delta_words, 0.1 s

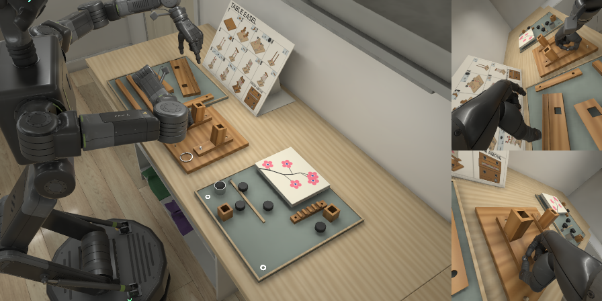R -165 988 1124, 0 100 0, 93 0 -37, 3, tips 18 33 107, 18 58 108, 6 44 67, -10 42 60, -22 41 54. L -141 874 1419, 0 100 0, -72 0 69, 56, tips 15 2 124, 15 -95 125, 6 -44 74, -10 -40 66, -22 -39 60. Base. Camera 1887, 0 70 71, 100 0 0

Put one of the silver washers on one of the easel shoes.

R down 1 tipaway 0 close 2t500501499i500498499m500500500r500500500l501500499 L right 0 close 1t501500500i500499500m500500501r500500500l501500500 B500500500
